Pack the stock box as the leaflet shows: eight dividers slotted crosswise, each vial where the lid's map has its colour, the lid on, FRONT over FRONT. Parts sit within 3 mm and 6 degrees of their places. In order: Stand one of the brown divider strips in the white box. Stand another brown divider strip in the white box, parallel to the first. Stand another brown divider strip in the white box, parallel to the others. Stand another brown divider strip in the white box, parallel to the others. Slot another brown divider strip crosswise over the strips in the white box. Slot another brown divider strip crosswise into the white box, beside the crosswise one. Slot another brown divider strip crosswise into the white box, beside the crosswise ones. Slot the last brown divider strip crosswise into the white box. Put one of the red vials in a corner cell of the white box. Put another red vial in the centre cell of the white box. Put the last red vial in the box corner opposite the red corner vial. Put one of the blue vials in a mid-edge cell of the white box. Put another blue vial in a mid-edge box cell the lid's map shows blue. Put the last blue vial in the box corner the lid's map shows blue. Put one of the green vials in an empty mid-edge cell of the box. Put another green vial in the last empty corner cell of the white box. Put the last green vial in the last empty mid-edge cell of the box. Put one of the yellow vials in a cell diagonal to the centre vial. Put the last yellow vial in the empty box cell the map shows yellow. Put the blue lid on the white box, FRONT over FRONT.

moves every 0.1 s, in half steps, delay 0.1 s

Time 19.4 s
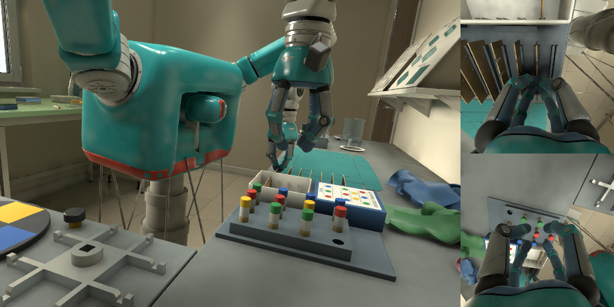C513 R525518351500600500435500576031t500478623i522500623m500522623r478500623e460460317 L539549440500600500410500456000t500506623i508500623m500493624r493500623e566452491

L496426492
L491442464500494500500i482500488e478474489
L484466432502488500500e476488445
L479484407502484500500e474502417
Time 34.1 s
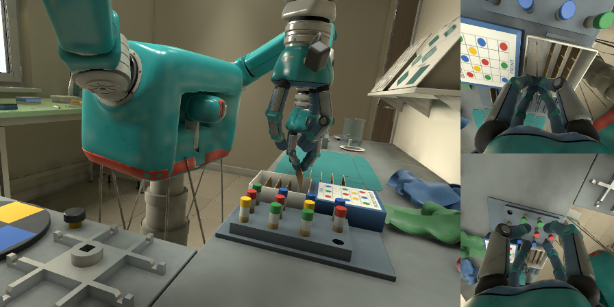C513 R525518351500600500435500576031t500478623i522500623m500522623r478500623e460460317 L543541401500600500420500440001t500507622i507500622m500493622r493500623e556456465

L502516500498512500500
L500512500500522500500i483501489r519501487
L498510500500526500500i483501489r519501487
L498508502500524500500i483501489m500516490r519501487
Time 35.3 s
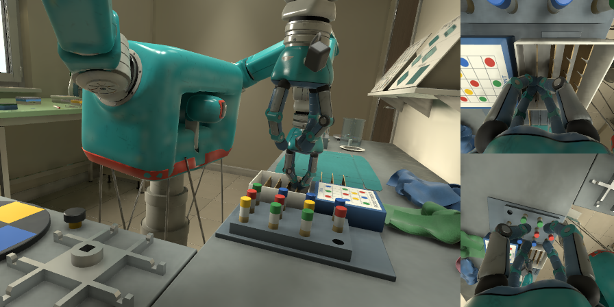C513 R525518351500600500435500576031t500478623i522500623m500522623r478500623e460460317 L543552401499600499410499456001t500507622i507500622m500493622r493500623e559463463

Li483502489r519502487
Li483502489r519502487
Lt500490495i487502493m500512493r515502491
L500498500t500497498i495501498m500504498r505501497
Lt500501500i501500500m500499500r499500500
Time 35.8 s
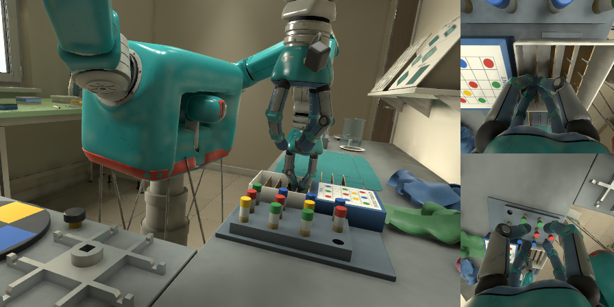C513 R525518351500600500435500576031t500478623i522500623m500522623r478500623e460460317 L543552401499600499410499456002t500507623i508500623m500492622r493500623e559464463

L498500502t500502500i502500500m500498500r498500500
Lt500503499i503500499m500497499r497500499
Lt500504499i504500499m500496499r496500499
L496496502t500508500i508500500m500491500r491500500
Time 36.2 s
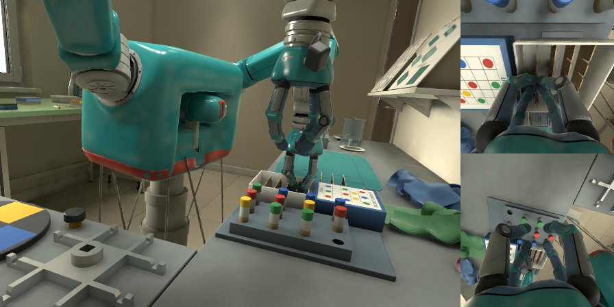C513 R525518351500600500435500576031t500478623i522500623m500522623r478500623e460460317 L543552401499600499410499456008t500511622i511500622m500489622r490500622e559464463

L494496502m500493502
L494494502i504500501m500496502r495500501
L496478502i502500501m500499501
L500460506e496474514
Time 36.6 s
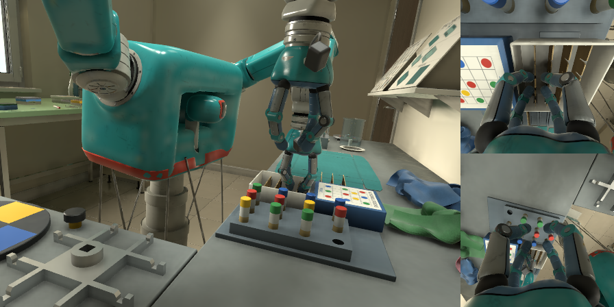C513 R525518351500600500435500576031t500478623i522500623m500522623r478500623e460460317 L542550401499600499410499456021t500517623i517500623m500483623r483500623e559463464

L515460532e507468536
L530472561e522472559
L544486583502500500500e532478575
L549494593e532484583
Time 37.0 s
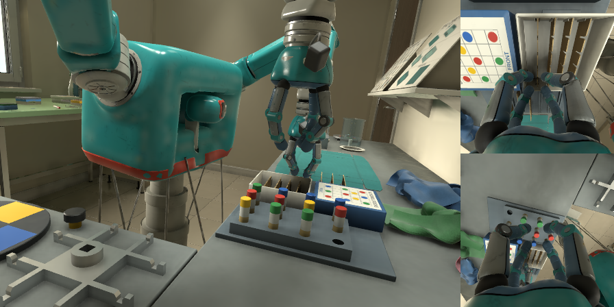C513 R525518351500600500435500576031t500478623i522500623m500522623r478500623e460460317 L550545415500600499410499456021t500517623i517500623m500483623r483500623e562456475

L549502597e531490589
L547506591e526496585
L534514569502500500500e518504559
L519522543e513510528
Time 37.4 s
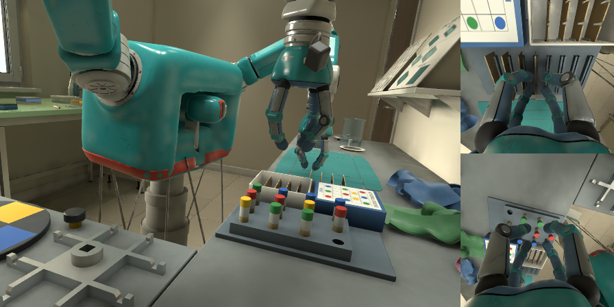C513 R525518351500600500435500576031t500478623i522500623m500522623r478500623e460460317 L559548432500600500410500456021t500517623i517500623m500483623r483500623e568455492

L508514516e506506508
L502504504
hold
hold
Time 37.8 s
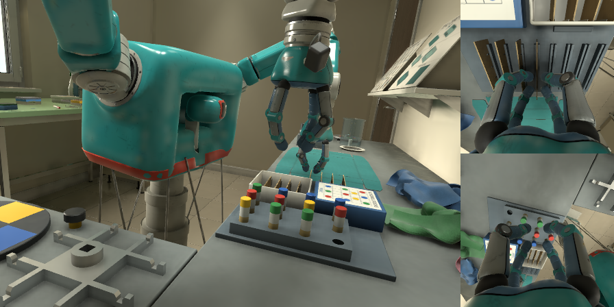C513 R525518351500600500435500576031t500478623i522500623m500522623r478500623e460460317 L560549433500600500410500456021t500517623i517500623m500483623r483500623e569456493

L498510500500502500500t500497500i495500500m500504500r504500500
L498522502t500496500m500505500r505500500
L498522502i494500500m500505500r505500500
L498512500t500496501i494500500m500505500r506500500
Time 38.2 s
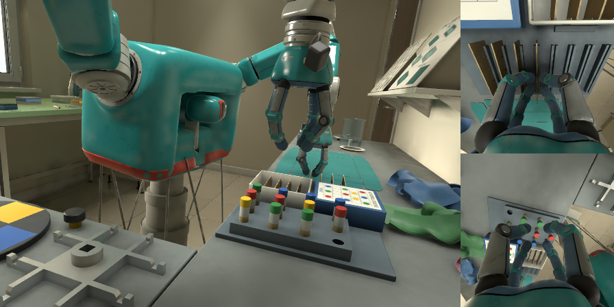C513 R525518351500600500435500576031t500478623i522500623m500522623r478500623e460460317 L559553433499600500410500457013t500514623i512500624m500487623r487500623e570458492

L498504500t500496501i494500500m500505500r506500500
Lt500495500i494500500m500506500r506500500
Lt500494499i494500499m500506499r506500499
Lt500494499i499500499m500504499r501500499
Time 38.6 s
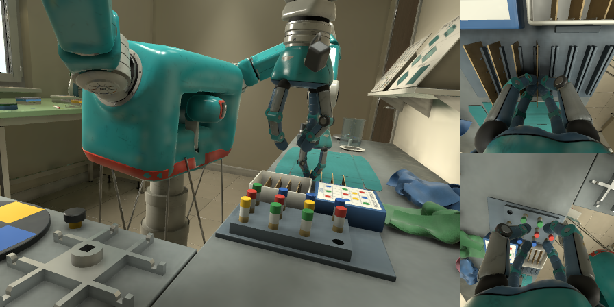C513 R525518351500600500435500576031t500478623i522500623m500522623r478500623e460460317 L559554433500600500410500457005t500509624i509500625m500491624r491500624e570459492

Lt500496498i492500496m500506496r507500496
L500494502t500492495i485500491m500514492r515500491
L500476502t500488491i478500485m500520486r521500486
L498454500t500487492m500520487
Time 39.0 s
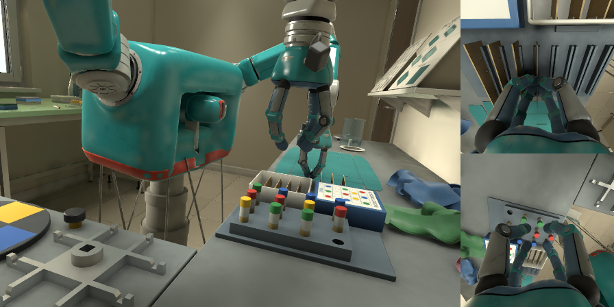C513 R525518351500600500435500576031t500478623i522500623m500522623r478500623e460460317 L560552433499600500410500457001t500507623i507500623m500493623r493500623e570458493

L494432496
L488424490500496500500i480500487
L473442467500474500500r519500488e473464477
L458470445500452498500
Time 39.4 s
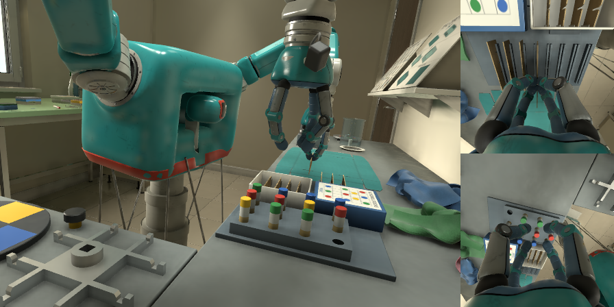C513 R525518351500600500435500576031t500478623i522500623m500522623r478500623e460460317 L557539430499600500413500450001t500507623i507500623m500493623r493500623e566451493

L452488435500436498500
L454496439500428500500
L458500445500426500500
L460500447500426498500
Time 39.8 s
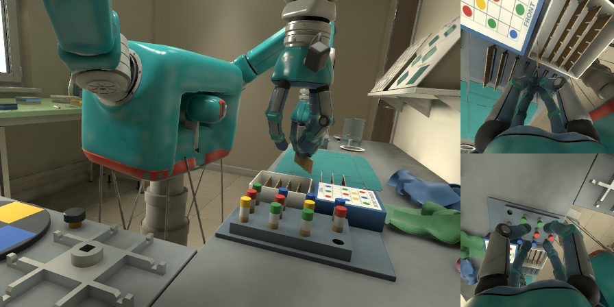C513 R525518351500600500435500576031t500478623i522500623m500522623r478500623e460460317 L547538416499600501449500414001t500507623i507500623m500493623r493500623e558448478

L460498447498426498500e450484439
L458498445498424498500
L452500439498426498500
L450502437500432498500
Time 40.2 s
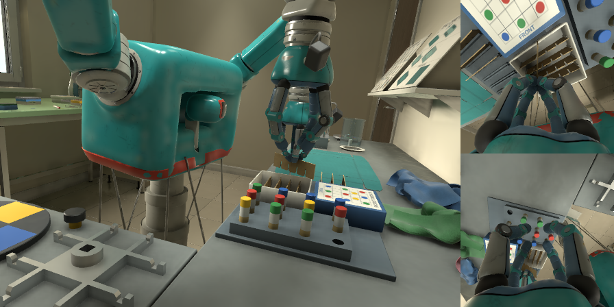C513 R525518351500600500435500576031t500478623i522500623m500522623r478500623e460460317 L536538402500600501508501400001t500507623i507500623m500493623r493500623e547445465

L460510447500454500500
L473516465498476500500
L486512484
hold
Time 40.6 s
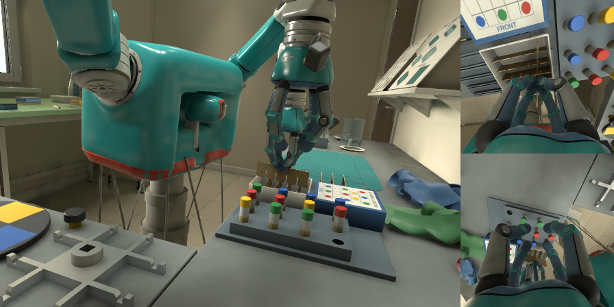C513 R525518351500600500435500576031t500478623i522500623m500522623r478500623e460460317 L532541395500600500524500403001t500507623i507500623m500493623r493500623e540448456

L498498500500500500500
hold
hold
Le514510504
Le532522507
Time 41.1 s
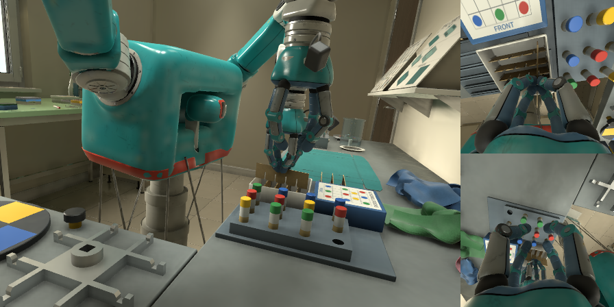C513 R525518351500600500435500576031t500478623i522500623m500522623r478500623e460460317 L531541395500600500524500403001t500507623i507500623m500493623r493500623e541449457

Le540530509
Le538532507
L498504500e530530505
L500510498498496502500e518522501
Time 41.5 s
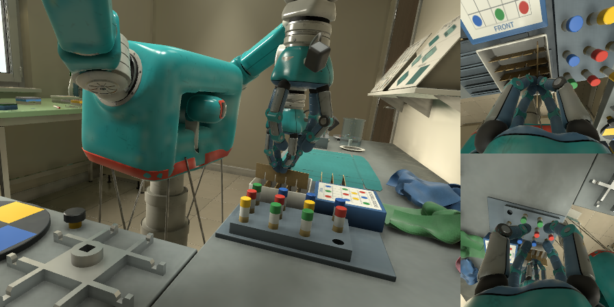C513 R525518351500600500435500576031t500478623i522500623m500522623r478500623e460460317 L532541395500600500524500403001t500507623i507500623m500493623r493500623e549455458

L500510500500484502500e506510498
L500506502500474500500
L498504500500474500500
L498504500500478500500
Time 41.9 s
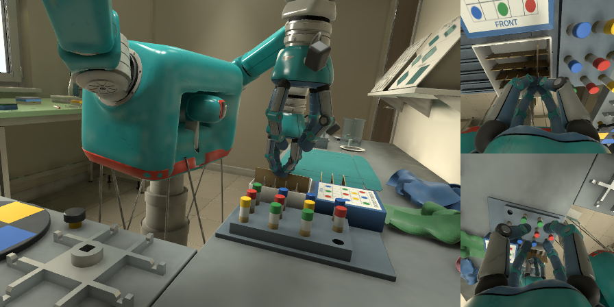C513 R525518351500600500435500576031t500478623i522500623m500522623r478500623e460460317 L532544395498600500541501409001t500507623i507500623m500493623r493500623e549456458

L500506500
L498510502500496500500
L498516502
L498520502
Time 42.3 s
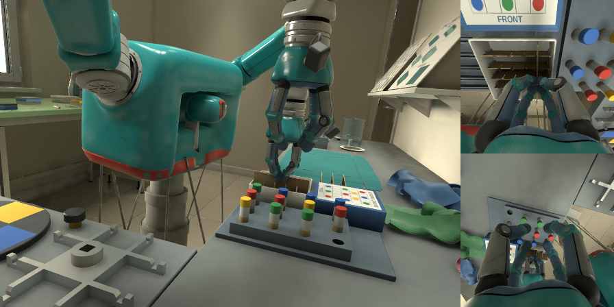C513 R525518351500600500435500576031t500478623i522500623m500522623r478500623e460460317 L532546395498600500544501410001t500507623i507500623m500493623r493500623e549457457

L498520500
L498516500
L498510500
hold
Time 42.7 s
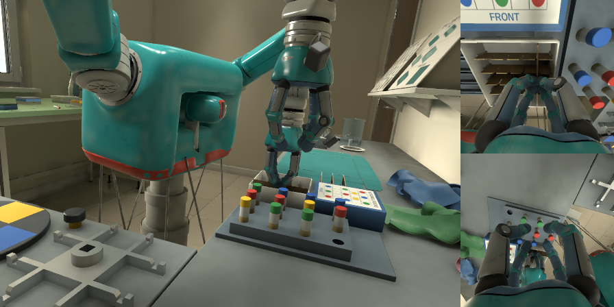C513 R525518351500600500435500576031t500478623i522500623m500522623r478500623e460460317 L532550395498600500544501410001t500507623i507500623m500493623r493500623e549459455

hold
hold
Lt500494496i490500494m500510494r510500494
L500498502t500499500i499500500m500501500r501500500
Lt500501500i501500500m500499500r499500500
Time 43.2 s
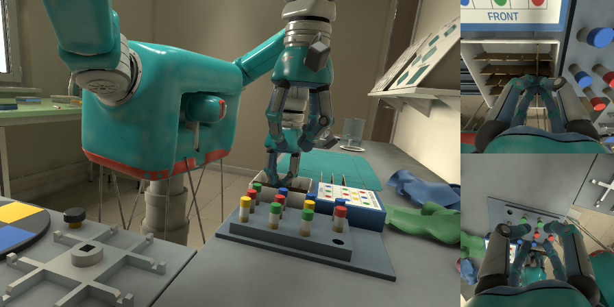C513 R525518351500600500435500576031t500478623i522500623m500522623r478500623e460460317 L532551395498600500544501410002t500508623i507500623m500493623r493500623e549459455

Lt500503500i502500500m500498500r498500500
L498498500t500504499i503500499m500497499r497500499
Lt500508499i509500499m500492499r492500499
Lt500508500i510500499m500491499r491500499
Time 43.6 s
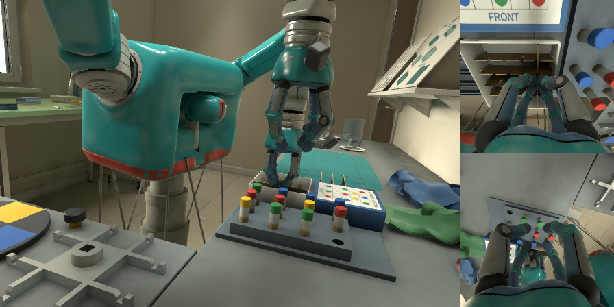C513 R525518351500600500435500576031t500478623i522500623m500522623r478500623e460460317 L532551395498600500544501410008t500512623i510500623m500490623r490500623e549460455

L498494502t500504500i506500500m500494500r493500500
L500480504t500501501m500497501r497500501
L508464508500504500500
L529466529500520500500
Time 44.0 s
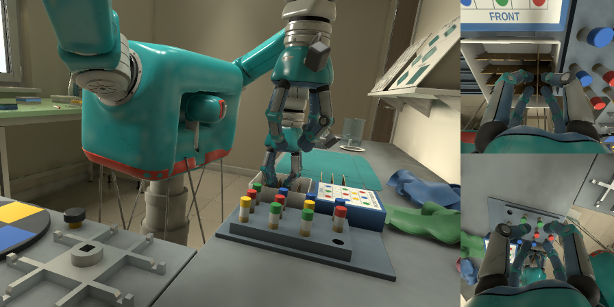C513 R525518351500600500435500576031t500478623i522500623m500522623r478500623e460460317 L532547396498600500543501410021t500517623i517500623m500483623r482500623e550458457

L547478551500540500500
L552492558500558500500
L547498551498570500500
L541500543500574500500
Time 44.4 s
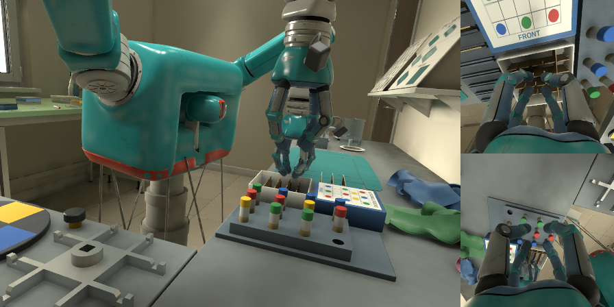C513 R525518351500600500435500576031t500478623i522500623m500522623r478500623e460460317 L542545405499600500512500401021t500517623i517500623m500483623r482500623e560457469

L539500541500576500500
L537500541500576502500e533514549
L537498541500576502500e529512549
L539498541500576500500e529516551
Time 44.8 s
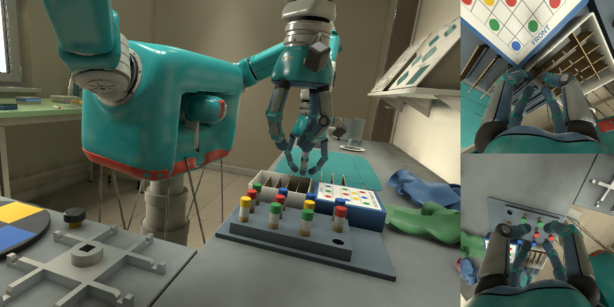C513 R525518351500600500435500576031t500478623i522500623m500522623r478500623e460460317 L552545415498600499451499413021t500517623i517500623m500483623r482500623e567461480

L541500545500574500500e528518555
L549502551500574502500e526518559
L552506554500568502500
L541516545498542500500
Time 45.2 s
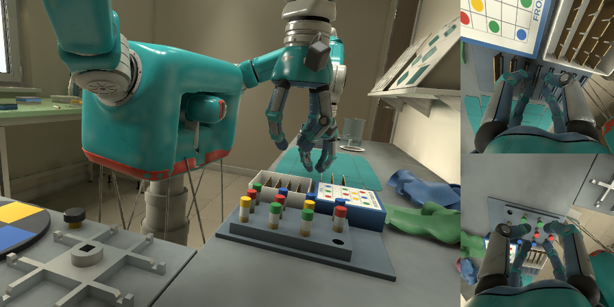C513 R525518351500600500435500576031t500478623i522500623m500522623r478500623e460460317 L562547426498600500413498450021t500517623i517500623m500483623r482500623e573465492

L527522531500516500500
L512514514500504500500
hold
hold
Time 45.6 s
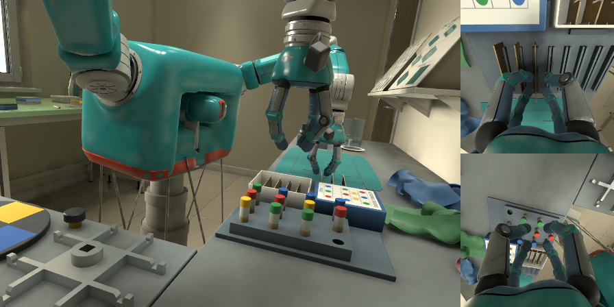C513 R525518351500600500435500576031t500478623i522500623m500522623r478500623e460460317 L566550430498600499410498457021t500517623i517500623m500483623r482500623e575467497

hold
hold
L502508504502498498500t500495500i496500500m500505500r505500500
L504518506502498496500
L502518504t500494500i496500500m500505500r505500500
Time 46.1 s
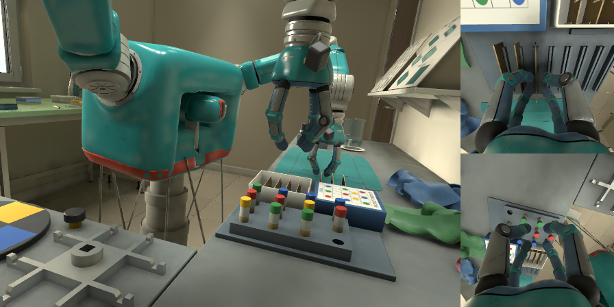C513 R525518351500600500435500576031t500478623i522500623m500522623r478500623e460460317 L566551431499600500410499456017t500515623i516500623m500484623r484500623e575468496

L498510502500500498500t500494500i495500500m500505500r506500500
L498504500t500495500i495500500m500505500r506500500
Lt500494500i495500500m500506500r506500500
Li495500500m500506500r506500500
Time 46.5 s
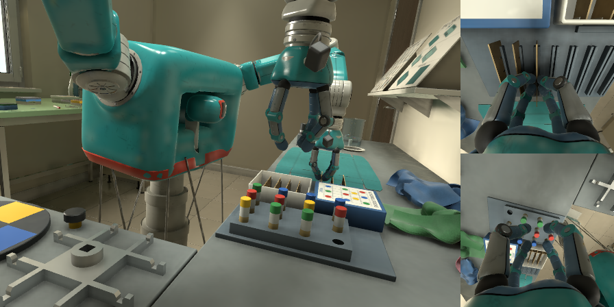C513 R525518351500600500435500576031t500478623i522500623m500522623r478500623e460460317 L566554431500600500410500456005t500508624i511500623m500490624r490500624e575469495

Lt500498499i498500499m500503499r504500499
Lt500493495i491500495m500510494r510500494
L498496502t500488492i485500490m500517489r517500489
L498476502t500485490i481500487m500520486r520500486
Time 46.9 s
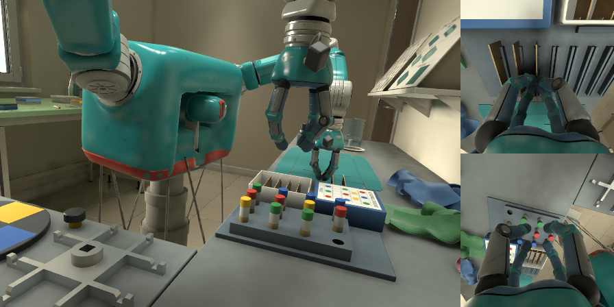C513 R525518351500600500435500576031t500478623i522500623m500522623r478500623e460460317 L566554431500600500410500456001t500507623i508500623m500492623r493500624e575469495

L498452500t500486491i482500489
L496432498i483500489
L490426494500496500500m500518488r518500488
L469444475500474500500e479462477
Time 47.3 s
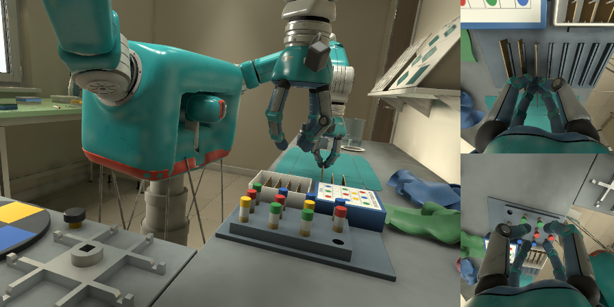C513 R525518351500600500435500576031t500478623i522500623m500522623r478500623e460460317 L566542430500600500411500455000t500506623i508500622m500493623r493500623e573463498

L449468455500450498500
L443486448500434498500
L447496452500428500500
L451500459500426500500
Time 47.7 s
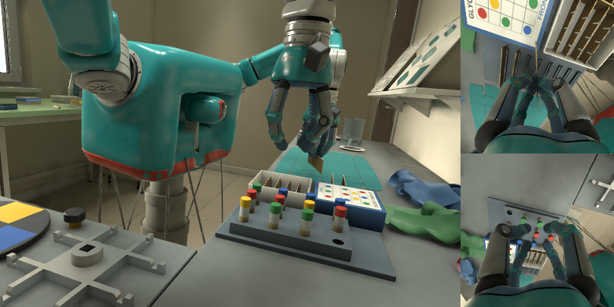C513 R525518351500600500435500576031t500478623i522500623m500522623r478500623e460460317 L555538420500600501438500421000t500506623i508500622m500493623r493500623e568457486

L453500459500426498500
L451500459500426498500
L451498457498426498500e458478445
L445500452498426498500
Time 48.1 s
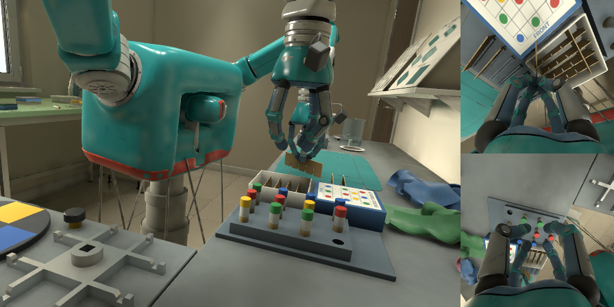C513 R525518351500600500435500576031t500478623i522500623m500522623r478500623e460460317 L545538411500600501489501401000t500506623i508500622m500493623r493500623e560453474

L443502448498430498500
L453510457500452500500
L469516471500476500500
L482510487
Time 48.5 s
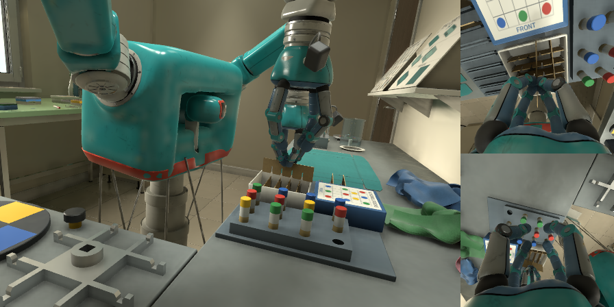C513 R525518351500600500435500576031t500478623i522500623m500522623r478500623e460460317 L535541402500600501525501403000t500506623i508500622m500493623r493500623e552453463

Li484501490r517501488
hold
L500498502
Li484501490r517501489
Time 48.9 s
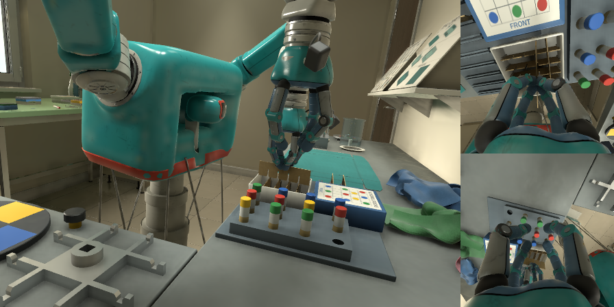C513 R525518351500600500435500576031t500478623i522500623m500522623r478500623e460460317 L534541401500600501525501403000t500506623i508500622m500493623r493500623e551453463

hold
L498502500498500502500i484501490r517501489
L496508498496504504500t500486491i484501490r517501489
L496510498496498504500i484501490m499518488r517501489
L496508500498482502500i484501490m499518488r517501489
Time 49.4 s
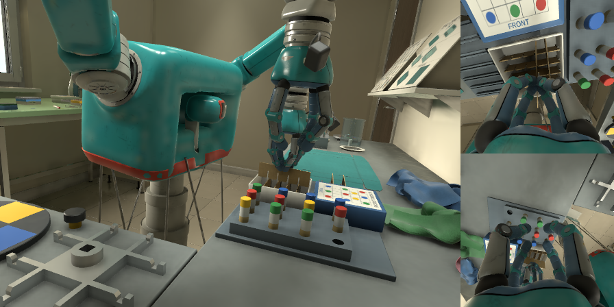C513 R525518351500600500435500576031t500478623i522500623m500522623r478500623e460460317 L534542401498600499524499403000t500506623i508500622m500493623r493500623e553454463

L498506502500474500500i484502490m499518488r517502490
L498504500500476500500i484502490m499518488r517502490
L498504500500482500500i484502490m499518488r517502490
L498506500i484502490m499518488r517502489
